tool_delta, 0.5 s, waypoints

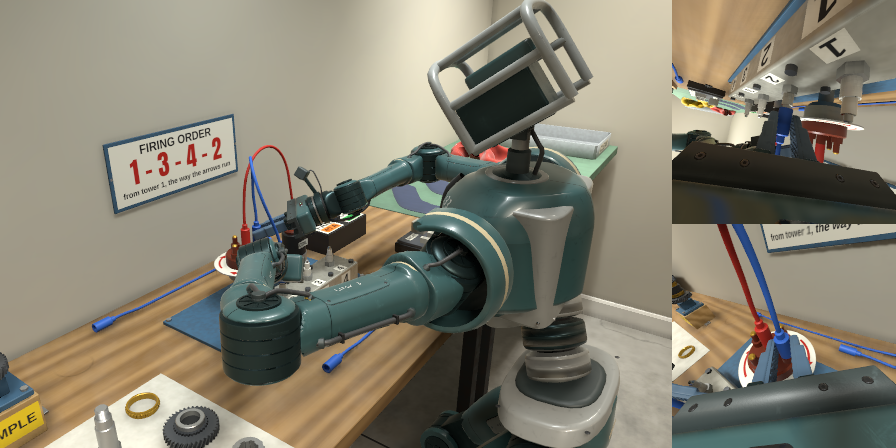R -168 479 1104, -93 35 -7, -8 -1 100, 18. L -111 518 987, 7 55 83, -100 -2 10, 18. Base. Camera 1466, 0 39 92, 100 1 0

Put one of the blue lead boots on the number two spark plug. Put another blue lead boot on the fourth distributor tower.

R478501509500494501482 L522501515501506499482 B500500500
